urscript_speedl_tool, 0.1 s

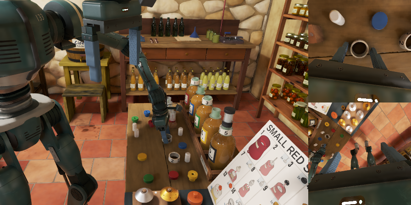R -70 147 447, 0 100 0, -51 0 -86, 110. L 77 636 903, 26 96 -4, -19 1 -98, 60. Base. Camera 655, 1 45 89, 100 -3 0

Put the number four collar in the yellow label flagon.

speedl(in_tool([0.000, 0.000, 0.000, 0.00, 0.00, 0.00]), a=5) # right
rq_move(0) # right
speedl(in_tool([-0.003, -0.001, 0.004, -0.01, 0.00, 0.04]), a=5) # left
rq_move(154) # left
set_base([0.000, 0.000, 0.00])
